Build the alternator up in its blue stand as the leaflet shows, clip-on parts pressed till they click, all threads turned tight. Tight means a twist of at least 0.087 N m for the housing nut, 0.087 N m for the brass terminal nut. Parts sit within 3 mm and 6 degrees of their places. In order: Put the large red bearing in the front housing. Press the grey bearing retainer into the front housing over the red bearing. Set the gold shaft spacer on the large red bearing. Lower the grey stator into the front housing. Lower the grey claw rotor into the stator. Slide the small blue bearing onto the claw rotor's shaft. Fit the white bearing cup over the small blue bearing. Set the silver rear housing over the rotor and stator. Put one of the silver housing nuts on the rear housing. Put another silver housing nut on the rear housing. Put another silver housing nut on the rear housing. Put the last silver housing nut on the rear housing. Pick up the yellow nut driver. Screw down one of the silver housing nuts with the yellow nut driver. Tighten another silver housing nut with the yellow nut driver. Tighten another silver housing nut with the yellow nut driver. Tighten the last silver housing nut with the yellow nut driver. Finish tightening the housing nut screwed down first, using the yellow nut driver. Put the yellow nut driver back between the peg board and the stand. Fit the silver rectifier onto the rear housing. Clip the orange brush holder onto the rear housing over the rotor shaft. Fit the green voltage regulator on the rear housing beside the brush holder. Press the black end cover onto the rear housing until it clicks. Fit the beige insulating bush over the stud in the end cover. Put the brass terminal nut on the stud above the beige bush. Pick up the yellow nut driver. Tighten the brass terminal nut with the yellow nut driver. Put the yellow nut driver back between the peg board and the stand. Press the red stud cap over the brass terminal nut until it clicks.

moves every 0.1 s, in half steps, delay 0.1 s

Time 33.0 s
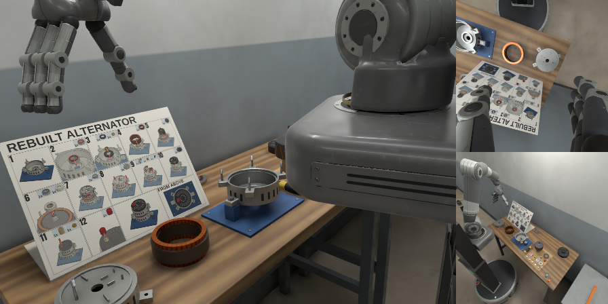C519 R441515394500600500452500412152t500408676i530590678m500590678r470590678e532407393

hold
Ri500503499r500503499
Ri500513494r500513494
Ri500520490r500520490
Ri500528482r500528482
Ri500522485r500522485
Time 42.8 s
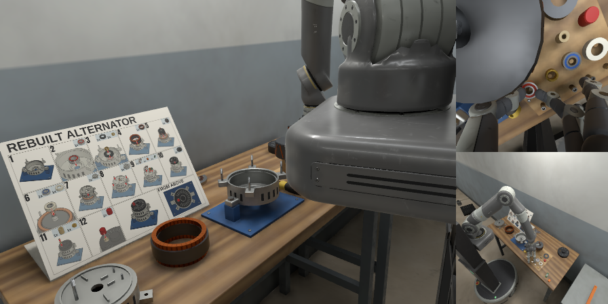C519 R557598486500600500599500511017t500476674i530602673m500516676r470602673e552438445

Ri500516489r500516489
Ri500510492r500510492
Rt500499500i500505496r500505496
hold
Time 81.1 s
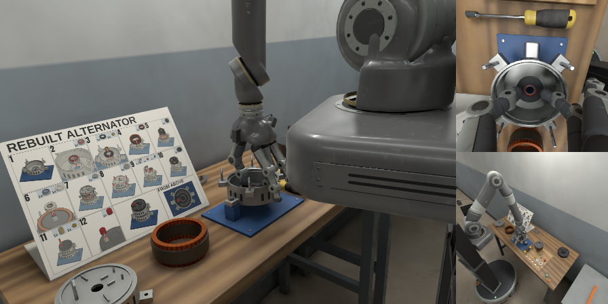C519 R511587454499600500573501432034t500470675i530608670m500527677r470595676e518425422

hold
R500522500
R500520500
R500514500
R500508500
R500502500
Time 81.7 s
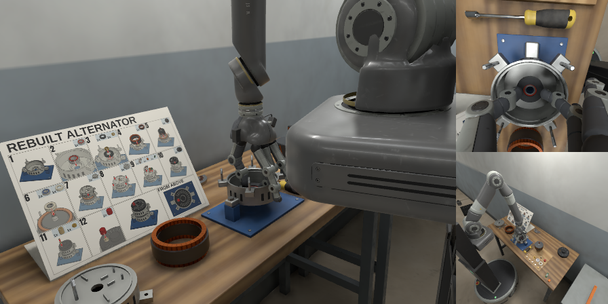C519 R511587454500600500573500432034t500470675i530608670m500527677r470595676e518425421

R500496500
R500494500
R500494500
hold
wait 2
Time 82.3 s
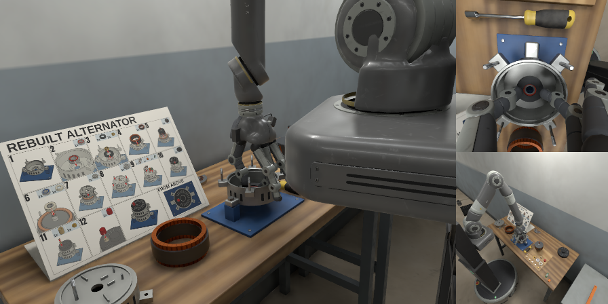C519 R511587454500600499573500432033t500469676i530608670m500526678r470595676e518425421

R500496500t500509497i500502499m500487495r500503499
R500498500t500505498i500505496m500494497r500513493
Rt500499500i500513490m500502499r500521488
Rt500497500m500505500r500526483
R500498500i500512490m500505500
Ri500506495r500510492
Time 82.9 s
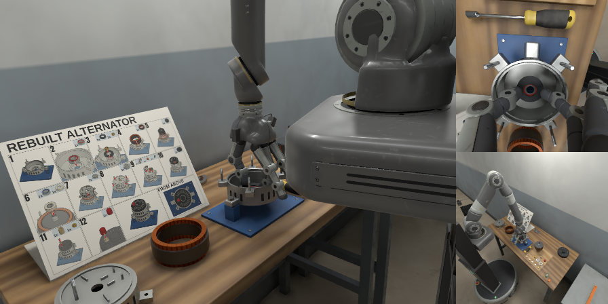C519 R511587455500600500573500432035t500469676i530615665m500528678r470614665e518425421

R500500500i500505496
R500498500r500501499
R502496499i500505496
R502494499i500504496r500502498
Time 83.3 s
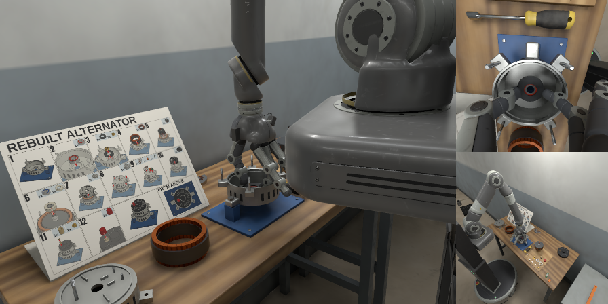C519 R511586455500600500573500432041t500467676i530621661m500531678r470623659e518425420

R500494500
Ri500503497
Ri500505496r500503497
R500500500r500503497
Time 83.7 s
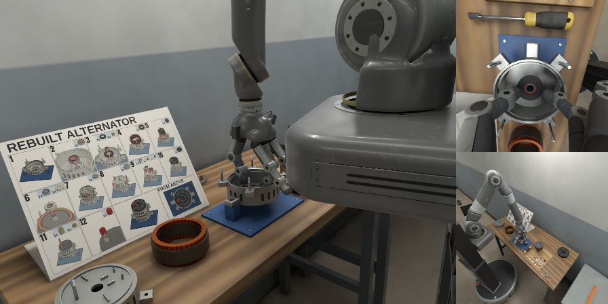C519 R511585455500600500573500432041t500467676i530621660m500532678r470623659e519424420

Ri500503497m500499500
hold
R500498500t500504500m500496500r500502498
R500494500t500511500m500489500
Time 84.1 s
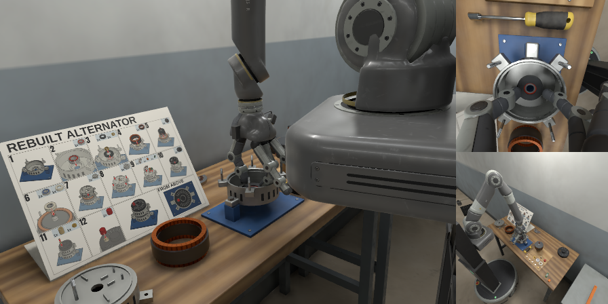C519 R511585455500600500573500432041t500467676i530625656m500531678r470622659e519424419

R500490500t500508498i500497502m500488497r500501499
R499478498t500502500i500500501m500498500r500503497
R500464500t500504500m500497500e512476473
R508452504500502500500t500503501e519470467
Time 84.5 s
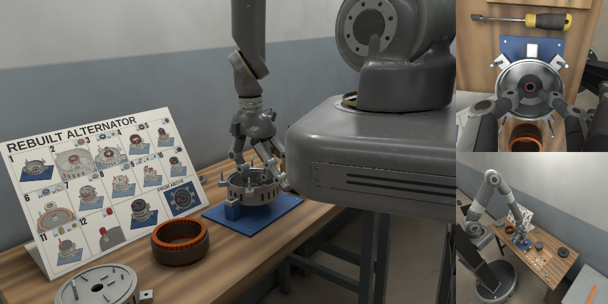C519 R511582455500600500573500432023t500475675i530623658m500521677r470621660e519422417

R515446508500504500500e522470463
R527452519500508500500t500506498i500499501m500490497r500503497e525476473
R542462533499512498500t500517493i500494505m500474488r500499500e526486489
R559476546499516498500t500505499i500499501m500494498r500503497
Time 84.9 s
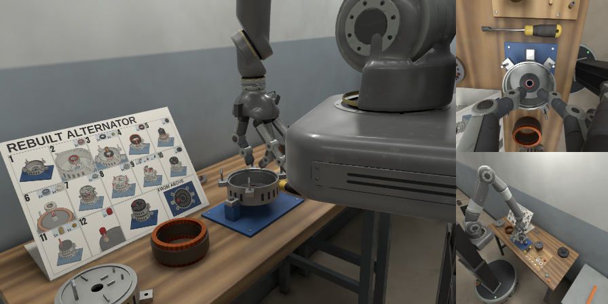C519 R516570458500600500570500428014t500479675i530624657m500516676r470620661e526415410

R572488552500520500500t500497502i500502499m500508504r500503497
R579492556500522500500r500507494
R582494558500522500500r500507494
R582494559500522500500
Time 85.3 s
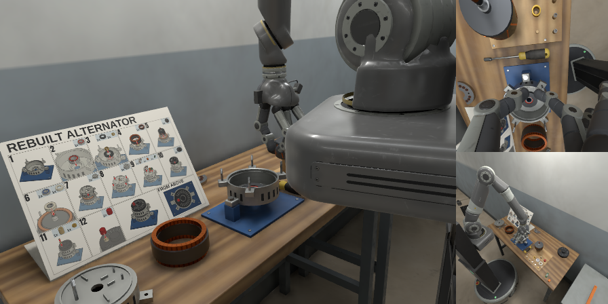C519 R530567468500600500560500420012t500481675i530625657m500516677r470618662e530416414

R583494561500522500500
R582494559500522500500m500501500
R580494558502522499500e529518537
R575500556501522497500e527522538
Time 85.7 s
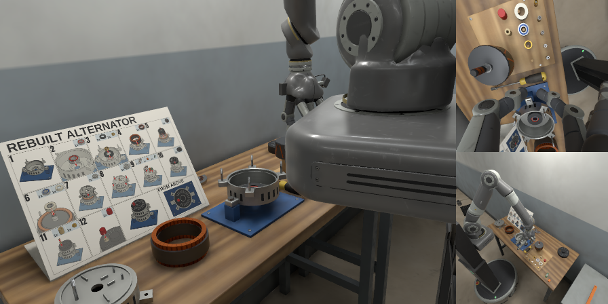C519 R548566482499600499545500411017t500479676i530625657m500519678r470625657e536419422

R569508549499520498500
R555522539500514500500
R538538527502510499500
R520554515
